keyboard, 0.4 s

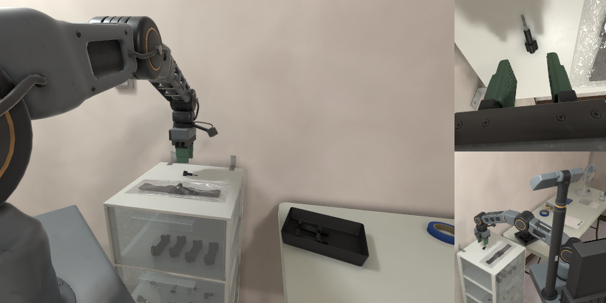R -137 239 737, 0 100 0, -14 0 -99, 40. Camera 429, 1 28 96, 100 -2 0

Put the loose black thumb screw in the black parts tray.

> d1 f17 s1 q3
